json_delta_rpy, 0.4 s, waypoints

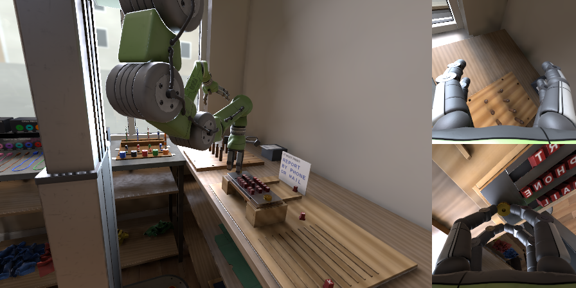R 393 63 103, 0 0 -100, -58 -81 0, 18, tips 19 -17 146, 18 17 146, -18 5 142, -18 -6 142. L 498 572 352, 59 52 -62, 78 -57 26, 126, tips 18 74 147, 18 -74 147, -18 -74 147, -18 74 147. Base. Camera 26 -619 425, 36 89 -27, 93 -36 5

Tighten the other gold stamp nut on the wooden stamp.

{"right": {"position": {"x": 14.1, "y": 7.3, "z": 0.3}, "rotation": {"roll": 0.1, "pitch": -0.2, "yaw": -52.5}, "grip": 0.02, "thumb": {"thumb_x": 0.1, "thumb_y": 18.6, "thumb_z": -8.0}, "index": {"index_x": 0.0, "index_y": -26.0, "index_z": -12.0}, "middle": {"middle_x": 0.0, "middle_y": -12.1, "middle_z": -6.5}, "ring": {"ring_x": 0.0, "ring_y": 12.2, "ring_z": -6.4}}, "left": {"position": {"x": 0.3, "y": 0.5, "z": -0.4}, "rotation": {"roll": 0.0, "pitch": 0.2, "yaw": 0.0}}, "base": {"forward": 0.1, "left": -0.3, "turn_left": 0.0}}
